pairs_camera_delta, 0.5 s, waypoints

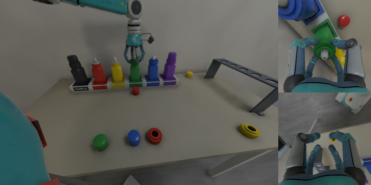R 447 53 77, 2 78 63, -59 -50 63, 33, tips 0 -23 123, 23 0 123, 0 23 123, -23 0 123. L -24 -176 511, 0 79 62, 32 58 -75, 44, tips 0 28 122, 29 0 122, 0 -29 122, -29 0 122. Base. Head 38 38. Camera 335, 0 -79 -62

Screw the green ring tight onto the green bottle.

R: position x=+0 y=+0 z=+1 rotation rx=+0.0 ry=-0.3 rz=+0.4 grip=-1 index index_x=+0 index_y=+0 index_z=+0 middle middle_x=+0 middle_y=+0 middle_z=+0 ring ring_x=+0 ring_y=+0 ring_z=-1 | L: position x=+0 y=+0 z=+1 rotation rx=+0.0 ry=+47.3 rz=+37.0 grip=-15 thumb thumb_x=+0 thumb_y=-31 thumb_z=-18 index index_x=-42 index_y=+0 index_z=-28 middle middle_x=-1 middle_y=+43 middle_z=-30 ring ring_x=+43 ring_y=+0 ring_z=-29 | base forward=+0 left=+0 turn_left=+0.0
